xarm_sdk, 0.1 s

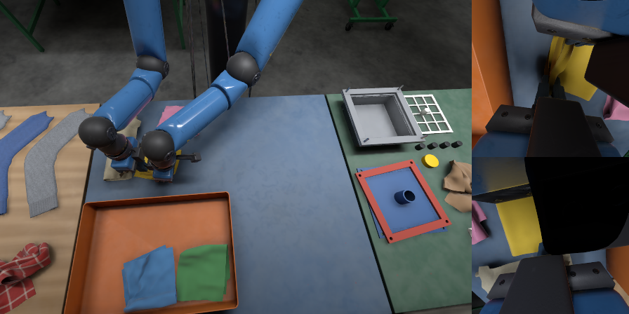R 499 -263 27, 3 12 -99, 100 -1 3, 3. L 523 -174 26, -1 -12 -99, -100 1 1, 11. Base. Camera 738 10 704, -39 5 -92, 0 100 6
right.set_servo_cartesian([498.9, -263.0, 27.1, 178.5, -7.1, 89.7])
right.set_gripper_position(31)
left.set_servo_cartesian([522.5, -174.0, 25.6, 179.7, -7.1, -90.6])
left.set_gripper_position(95)
base.move(0.0, 0.0, 0.0)

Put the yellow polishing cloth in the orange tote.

right.set_servo_cartesian([502.2, -263.5, 38.0, 175.9, -6.8, 91.1])
right.set_gripper_position(0)
left.set_servo_cartesian([524.4, -173.6, 36.8, 183.0, -7.0, -89.9])
left.set_gripper_position(48)
base.move(-0.1, 0.0, 0.0)
